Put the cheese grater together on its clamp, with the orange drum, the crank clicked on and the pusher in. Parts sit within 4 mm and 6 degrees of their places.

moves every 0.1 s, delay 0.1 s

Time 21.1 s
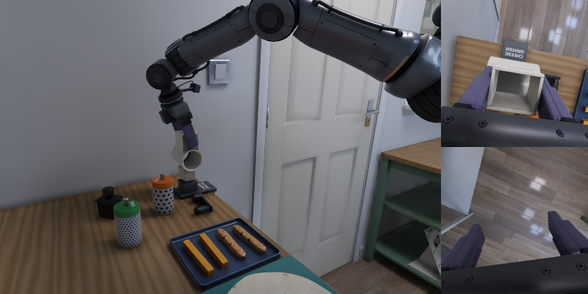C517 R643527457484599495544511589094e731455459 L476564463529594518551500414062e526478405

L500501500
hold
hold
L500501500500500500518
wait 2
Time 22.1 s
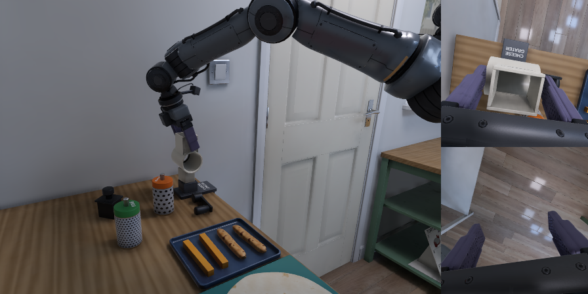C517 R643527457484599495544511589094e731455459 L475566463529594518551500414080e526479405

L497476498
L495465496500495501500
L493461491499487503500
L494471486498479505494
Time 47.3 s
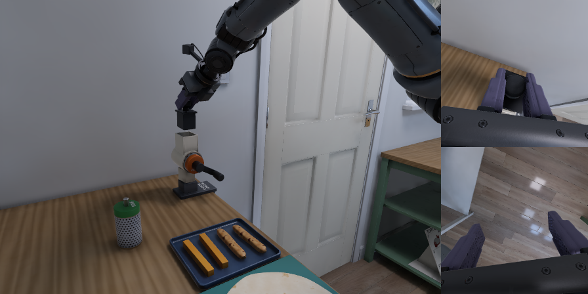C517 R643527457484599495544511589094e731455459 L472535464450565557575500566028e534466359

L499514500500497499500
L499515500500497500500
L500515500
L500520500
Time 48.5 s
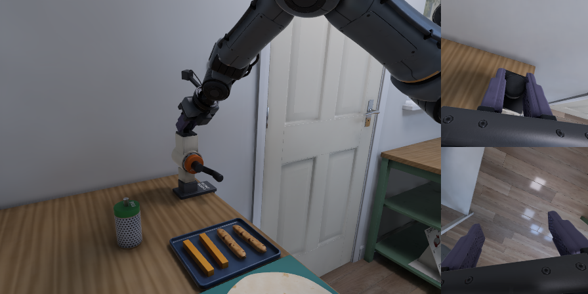C517 R643527457484599495544511589094e731455459 L472552464454566560579500561028e529472360

L499500500500497500500
L499500500500494500520
hold
hold
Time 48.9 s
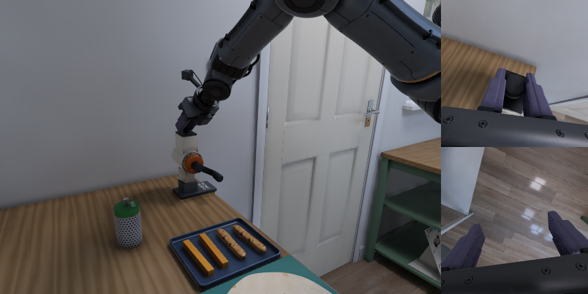C517 R643527457484599495544511589094e731455459 L471552464451566558576500564028e529472361

hold
hold
hold
hold
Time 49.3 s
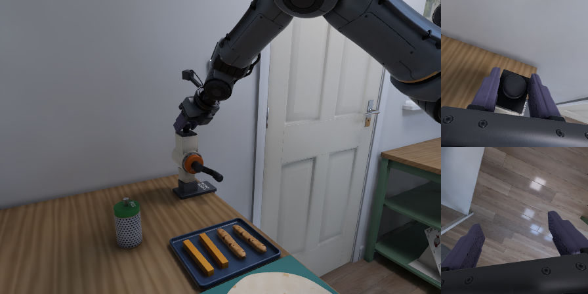C517 R643527457484599495544511589094e731455459 L472552464451566557576500565048e529472361

hold
L501499498
L508490490
L516478482
L520467477500499500500
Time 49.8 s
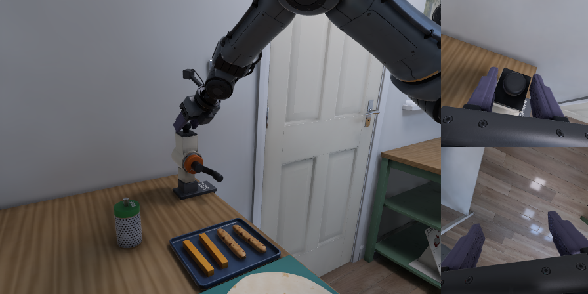C517 R643527457484599495544511589094e731455459 L474549461451565557576500565048e533468357

L520462477e526482471
L516466482e517497470
L511474488e508509474
L505485494e502509486
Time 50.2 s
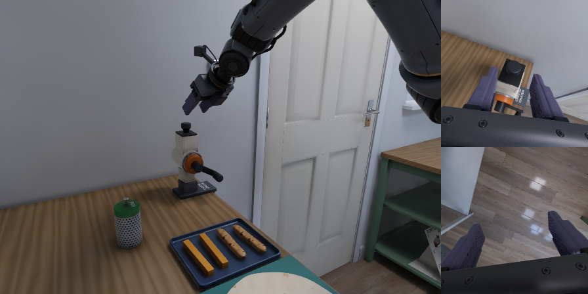C517 R643527457484599495544511589094e731455459 L481535453450565557575500566048e540464347

hold
L500500501
hold
hold
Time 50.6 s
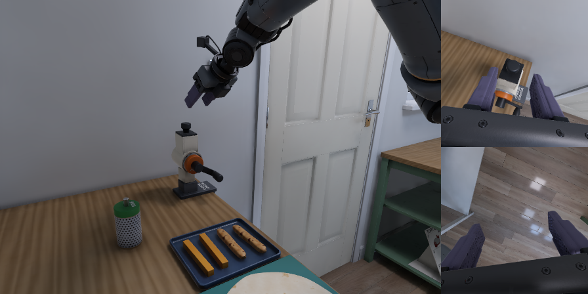C517 R643527457484599495544511589094e731455459 L483531452450565557575500566048e541466344

hold
hold
hold
hold
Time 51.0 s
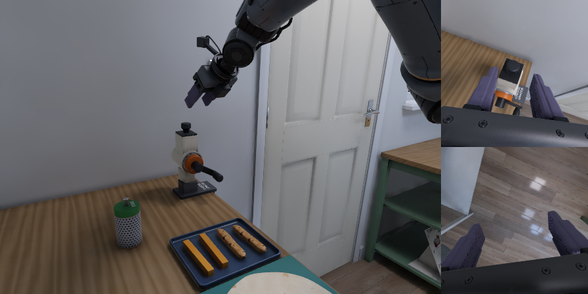C517 R643527457484599495544511589094e731455459 L482531452450565557575500566048e541466344

hold
hold
hold
hold
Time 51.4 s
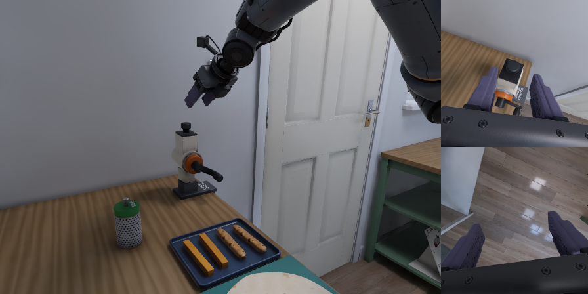C517 R643527457484599495544511589094e731455459 L482531452450565557575500566048e541466344

done
